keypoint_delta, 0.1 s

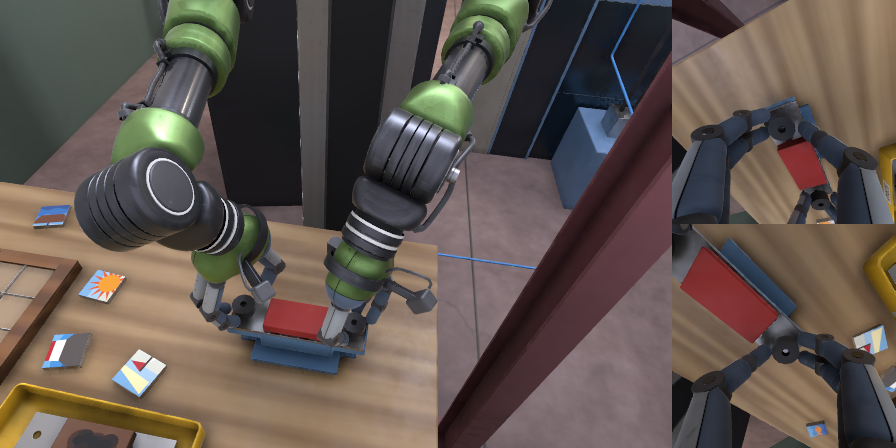R -102 480 305, 0 100 0, -77 0 -64, 29, tips 0 -23 145, 12 23 147, -12 23 146. L 40 480 277, 0 100 0, -62 0 -78, 30, tips 0 24 145, 12 -23 146, -12 -23 146. Base. Camera 558, 3 73 68, 100 -4 0

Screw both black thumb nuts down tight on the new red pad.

R500500499502501505496501498t500498500i500500500m500500500 L500500501503501502496501496t500500500i500500500m500500500 B500500500
